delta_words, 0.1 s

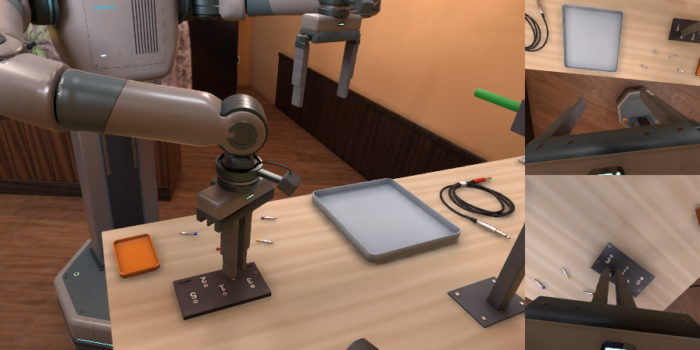R -17 461 496, 0 100 0, -63 0 -78, 14. L 146 253 819, 0 100 0, -80 0 -60, 128. Camera 499, 3 49 87, 100 -7 0

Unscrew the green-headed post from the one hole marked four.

R left 1 down 1 cw 34 open 6 L right 0 tipaway 0
